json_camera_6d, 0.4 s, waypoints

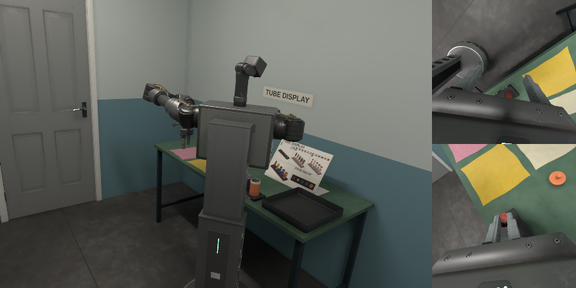R 53 87 2024, -22 56 80, 96 -1 27, 14. L -200 7 1974, -7 95 30, 25 -27 93, 88. Base. Camera 1636, 7 -95 -30
{"right": {"position": [0.053, 0.087, 2.024], "rotation": [-0.160, -0.827, 0.539, 0.963, -0.012, 0.268], "gripper": 0.014}, "left": {"position": [-0.200, 0.007, 1.974], "rotation": [-0.965, -0.139, 0.223, 0.254, -0.269, 0.929], "gripper": 0.088}, "base": [0.000, 0.000, 0.000]}

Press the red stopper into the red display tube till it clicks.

{"right": {"position": [0.053, 0.095, 2.027], "rotation": [-0.160, -0.827, 0.539, 0.963, -0.011, 0.269], "gripper": 0.008}, "left": {"position": [-0.199, 0.007, 1.974], "rotation": [-0.965, -0.140, 0.223, 0.254, -0.269, 0.929], "gripper": 0.088}, "base": [0.000, 0.000, 0.000]}
